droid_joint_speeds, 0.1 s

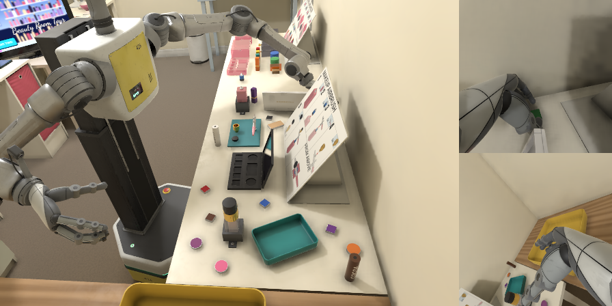R joints -47 45 60 122 -87 43 -114, 348 -549 284, 78 55 -30, 52 -84 -17, 104, tips 9 -10 133, 25 112 135, 7 113 135, -11 113 131. L joints 64 61 -87 67 -86 16 -134, 770 303 21, 15 -48 -86, -96 -29 -1, 19, tips 16 -26 123, 17 -75 124, 7 -47 80, -11 -43 72. Torso joints 690. Base. Camera 803 -876 778, -30 71 -64, 95 30 -10

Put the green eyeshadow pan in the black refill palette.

[0.00, 0.00, 0.00, 0.00, 0.00, 0.00, 0.00, 0.00, 0.000, 0.000, 0.000, 0.000, 0.000, 0.000, 0.000, 0.000, 0.000, 0.000, 0.000, 0.000, -0.03, -0.03, 0.00, -0.03, 0.00, -0.02, -0.01, 0.82, 0.000, 0.000, 0.000, 0.000, 0.000, 0.000, 0.000, 0.000, 0.000, 0.000, 0.000, 0.000, 0.000, 0.000, 0.000, 0.00]
